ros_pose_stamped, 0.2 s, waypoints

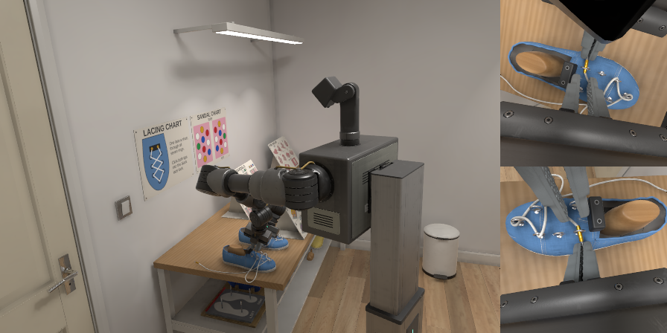R 526 -19 65, 11 57 -81, 89 31 34, 2. L 499 26 97, 41 -20 -89, -88 -33 -34, 13. Base. Camera -528 1070 852, 68 -69 -25, -73 -68 -7
right_pose: {position: {x: 0.5262, y: -0.0192, z: 0.0655}, orientation: {x: -0.512, y: -0.803, z: -0.284, w: 0.112}}
right_gripper: {position: 0.0021}
left_pose: {position: {x: 0.4986, y: 0.0258, z: 0.0967}, orientation: {x: -0.782, y: 0.576, z: -0.233, w: 0.043}}
left_gripper: {position: 0.0127}
base: {forward: 0.0000, left: 0.0000, turn_left: 0.000}

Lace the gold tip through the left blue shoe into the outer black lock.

right_pose: {position: {x: 0.5294, y: -0.0268, z: 0.0645}, orientation: {x: -0.519, y: -0.804, z: -0.273, w: 0.099}}
right_gripper: {position: 0.0002}
left_pose: {position: {x: 0.5000, y: 0.0199, z: 0.1023}, orientation: {x: -0.774, y: 0.578, z: -0.260, w: -0.001}}
